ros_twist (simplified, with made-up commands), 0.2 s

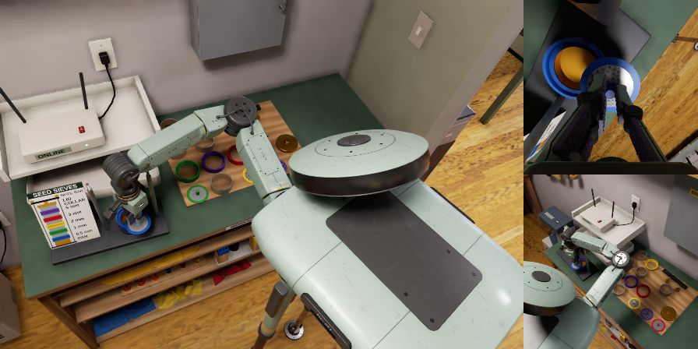R 573 293 914, -1 0 -100, -96 -28 1, 10. Base. Camera -50 462 1975, 40 -44 -80, -64 -76 11

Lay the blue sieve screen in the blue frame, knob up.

twist: {linear: {x: 0.149, y: 0.009, z: -0.009}, angular: {x: 0.00, y: 0.00, z: 0.00}}
gripper: {position: 0.007}
cmd_vel: {linear: {x: 0.000, y: 0.000}, angular: {z: 0.00}}
